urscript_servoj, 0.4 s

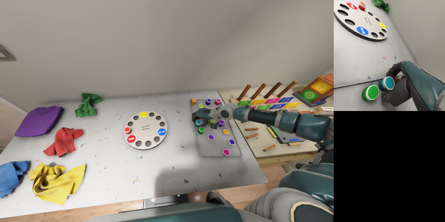R joints 76 71 -110 103 88 -23 -17, 482 -256 37, 1 -1 -100, 71 70 0, 43, tips 15 18 124, 24 76 125, 6 76 125, -10 41 64, -21 39 58. Torso joints 740. Base. Camera 127 -13 654, 61 -6 -79, -11 -99 0
servoj([1.3240, 1.2388, -1.9162, 1.7923, 1.5341, -0.3932, -0.3053])
rq_move(141)
set_thumb([0.015, 0.018, 0.124])
set_index([0.024, 0.076, 0.125])
set_middle([0.006, 0.076, 0.125])
set_ring([-0.010, 0.041, 0.064])
set_little([-0.021, 0.039, 0.058])
set_torso([0.740])
set_base([0.000, 0.000, 0.0000])

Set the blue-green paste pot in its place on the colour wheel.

servoj([1.3172, 1.2345, -1.9159, 1.7838, 1.5400, -0.3872, -0.3139])
rq_move(177)
set_thumb([0.015, 0.025, 0.124])
set_index([0.024, 0.067, 0.125])
set_middle([0.006, 0.067, 0.125])
set_ring([-0.010, 0.040, 0.066])
set_little([-0.021, 0.039, 0.060])
set_base([0.000, 0.000, -0.0001])
